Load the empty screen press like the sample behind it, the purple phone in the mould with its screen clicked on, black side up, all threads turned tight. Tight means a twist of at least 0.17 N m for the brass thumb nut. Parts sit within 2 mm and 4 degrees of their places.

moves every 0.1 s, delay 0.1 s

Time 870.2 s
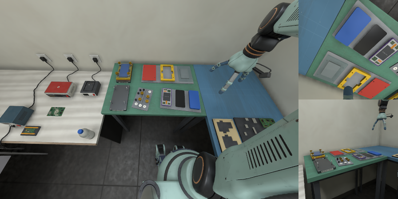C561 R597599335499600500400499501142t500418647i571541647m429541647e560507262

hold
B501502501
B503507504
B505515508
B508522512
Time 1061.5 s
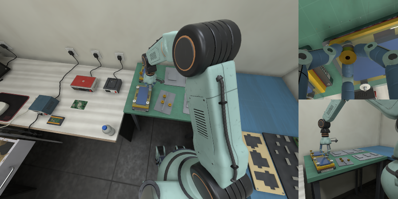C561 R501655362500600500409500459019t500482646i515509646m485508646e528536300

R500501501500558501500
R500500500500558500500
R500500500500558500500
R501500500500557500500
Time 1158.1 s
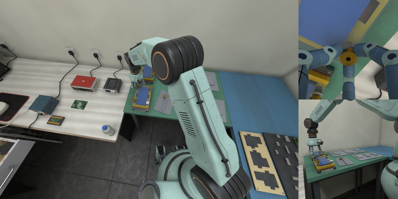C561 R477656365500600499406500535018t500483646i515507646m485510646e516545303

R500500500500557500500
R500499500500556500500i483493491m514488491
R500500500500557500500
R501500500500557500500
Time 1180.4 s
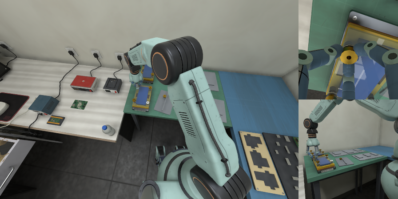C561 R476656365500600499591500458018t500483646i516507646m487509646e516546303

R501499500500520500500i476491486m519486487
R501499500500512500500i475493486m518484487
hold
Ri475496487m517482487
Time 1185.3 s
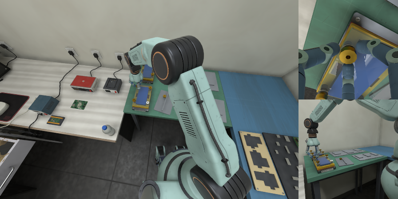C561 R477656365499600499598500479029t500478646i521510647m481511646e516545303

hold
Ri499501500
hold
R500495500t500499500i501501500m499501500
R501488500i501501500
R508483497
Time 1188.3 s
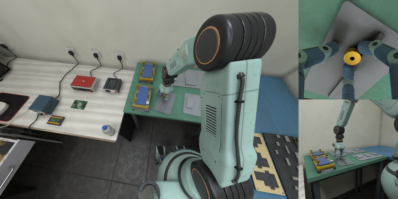C561 R527667350500600500594500465031t500476646i521512647m480512647e539532300

Rt500505500i495497500m504497500
hold
Rt500505500
Rt500505500i499500500m501500500
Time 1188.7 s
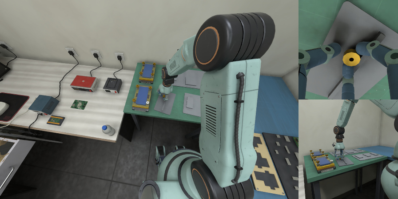C561 R527667350500600500594500465024t500481646i518510647m482510647e539533300

Rt500505500
Rt500505500i500501499
Rt500505500m500501499
Rt500505500
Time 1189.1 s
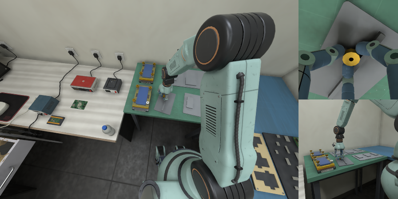C561 R527667350500600500594500465022t500487647i519510647m482510647e539533300

Rt500500499i498499499m502499499
Rt500504498i492495497m509495497
Rt500508495i486492493m515491493
Rt500512494i482491491m518490491
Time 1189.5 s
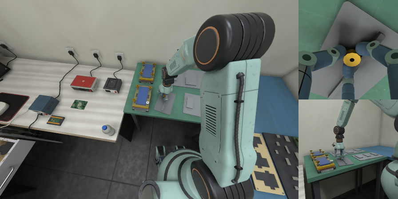C561 R527667350500600500594500465019t500488646i518509646m482510646e539533300

hold
Ri484493492m517492491
hold
hold
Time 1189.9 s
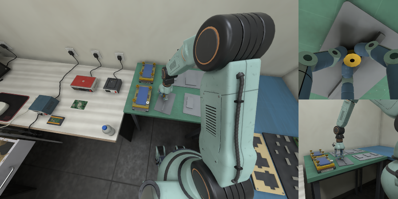C561 R527667350500600500594500465016t500490645i517509646m483508646e539533300

R500493500m518493491
R500487500500499500500
R499483500500495500500
R499482499499490500500
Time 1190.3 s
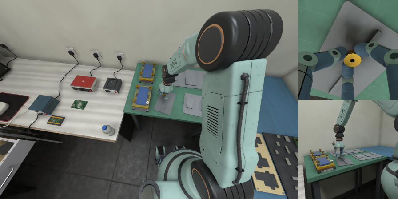C561 R527663350500600500594500466016t500490645i517509646m483509646e540531299

R497486498500482500500
R495492497500472500500
R493494497500462500500
R492494496500455500500
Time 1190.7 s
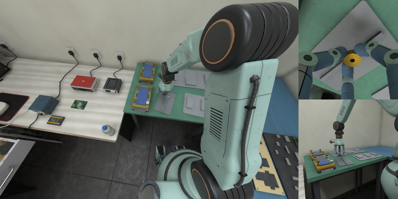C561 R525658349500600500600500508016t500490645i517509646m483509646e539527295

R492495495500451500500
R492495495499449500500
R491496496499448500500
R491496496500448500500
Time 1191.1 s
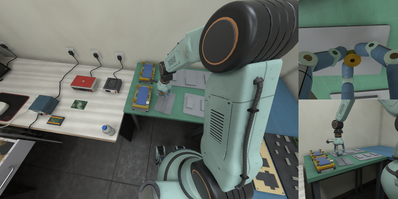C561 R521655347500600499567501575016t500490645i517509646m483509646e538526293

R491496495500447500500
R491497495500447500500t500509495i483494492m519494491
R491498495500448500500
R491497495500448500500
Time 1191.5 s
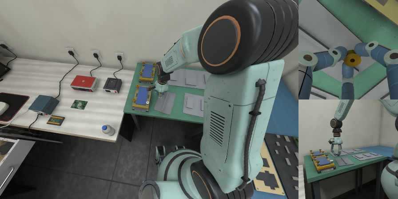C561 R517654345500600500493500600016t500490645i517509646m483509646e537525291

R491497495499447500500
R491497495499447500500
R490498495500448501500
R490498495500447501500
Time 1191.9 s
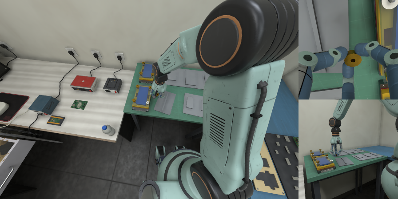C561 R513653342500600499424500564016t500490645i517509646m483510646e535524289

R491497495500448500500
R491497495500447500500
R490498495500448500500
R490499495500448500500
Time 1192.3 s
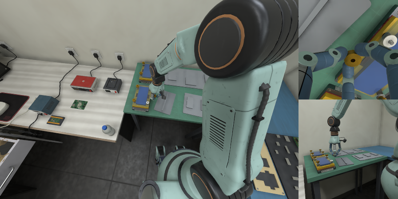C561 R510652340500600499400500501016t500490645i517509646m483510646e534523288

R490499494500447500500
R490498494500447500500
R489498494500448500500
R489499494500447500500
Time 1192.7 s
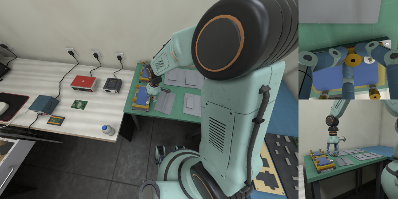C561 R505651338500600500430500429016t500490645i517509646m483510646e532523287

R489499494500447500500t500508496i482494491
R488499494500447500500
R488500493500451500500
R488501493500458500500
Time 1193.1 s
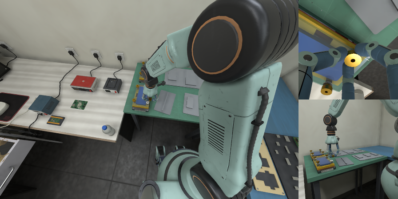C561 R500651335500600500501500400016t500490645i517509646m483510646e530522286

R489503494500471500500
R490505495500483500500
R494504497
hold
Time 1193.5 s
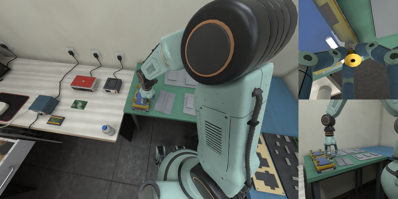C561 R495652333500600500539500408016t500490645i517509646m483510646e528523286

R500500500499500501500
Rt500507497m519494491
R500500500500500500500
hold
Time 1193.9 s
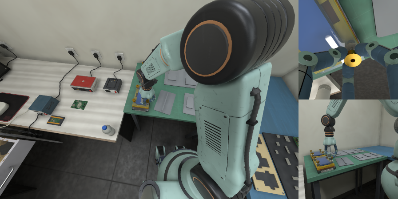C561 R495653333500600499539499408016t500490645i517509646m483510646e527523286

hold
hold
R500501501
R500502501
R500502500
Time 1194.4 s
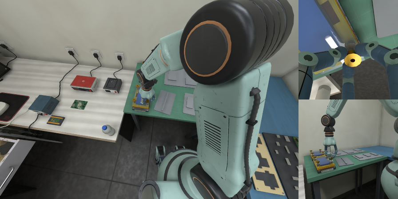C561 R495653333500600499539499408016t500490645i517509646m483510646e527523286

R500502500
R500502500
R500502500
R500502500t500507496i481495490m519494490
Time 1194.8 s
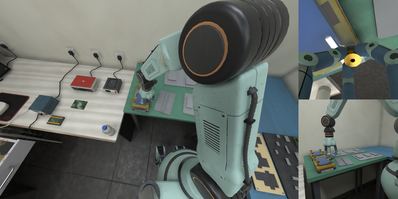C561 R495654333500600499539499408016t500490645i517509646m483510646e527524287

R500502500
R500502500
Rt500506497i482495491m520494490
hold
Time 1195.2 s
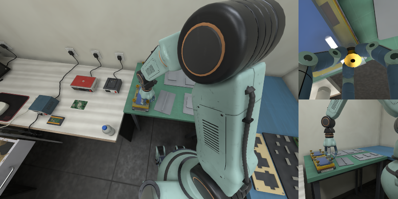C561 R495655333500600499539499408016t500490645i517510646m483510646e527524287

hold
R501500499500514500500
R502500499500530500500
R503500499500544500500
R503500498500554500500
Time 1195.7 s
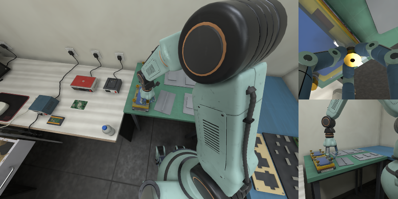C561 R496655333500600499501499400017t500490646i517509646m483510646e527524287

R503500498500558500500
R503500497500558500500
R502500497500558500500
R502500497500558500500
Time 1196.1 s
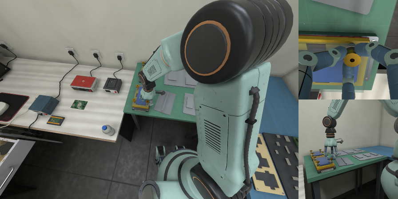C561 R497655332499600500432499427017t500489646i517509646m483510646e528523286

R501500496500558500500
R500500496499558500500
R499500496499557500500i481496491
R499500496500557500500
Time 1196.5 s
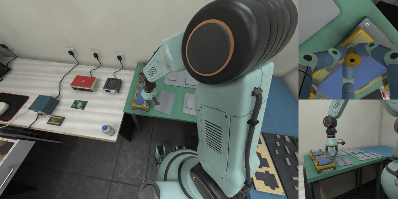C561 R498655331500600500400500505017t500489646i517509646m483510646e528523286

R498500497500558500500
R498500497500558500500
R497500498500557500500
R497500499500557500500
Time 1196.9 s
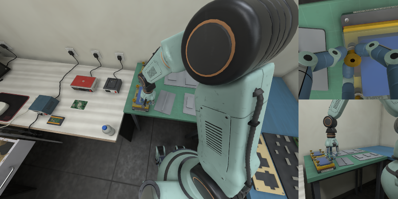C561 R497655330500600500439500579016t500490645i517509646m483510646e528523285

R497500499500557501500
R497500500500558501500i481496492
R497500501500558500500
R497500501500558500500
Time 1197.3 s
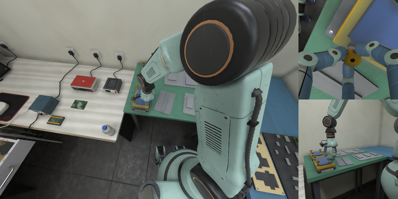C561 R496655330500600500531500595017t500490645i517509646m484510646e527523285

R497500502500558500500t500506497i480496491
R498500503500558501500
R499500503500557501500
R500500503500558500500
